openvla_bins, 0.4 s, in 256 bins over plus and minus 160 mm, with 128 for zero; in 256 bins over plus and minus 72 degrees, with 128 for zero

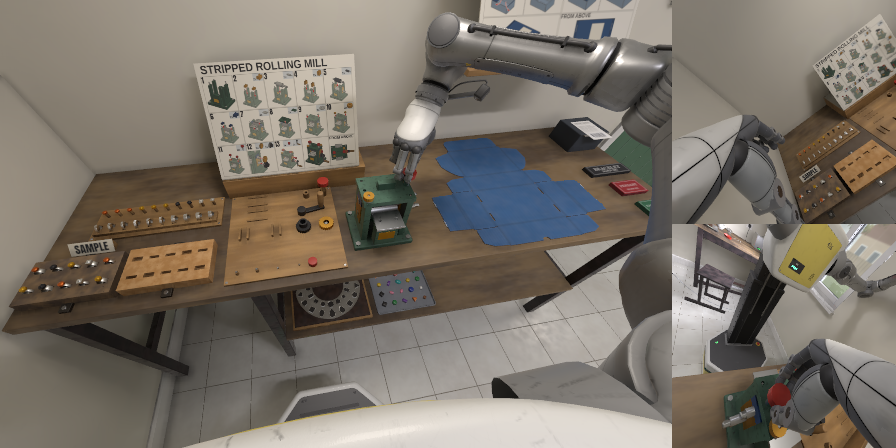R 170 -123 609, 0 61 79, -58 64 -50, 25, tips 15 29 134, 26 71 135, 6 69 134, -11 44 68. L -568 -76 256, 0 62 78, 16 77 -62, 104, tips 9 10 133, 25 -112 135, 6 -113 135, -11 -113 131. Base. Head -9 51. Camera 600, 0 -62 -78

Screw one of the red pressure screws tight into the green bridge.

128 128 129 128 180 193 26 127 129 129 128 127 128 128 128 128 128 129 125 128 128 128 128 128 128 255 128 128 128 128 128 128 128 128 128 128 128 128 128 128 128 128 128
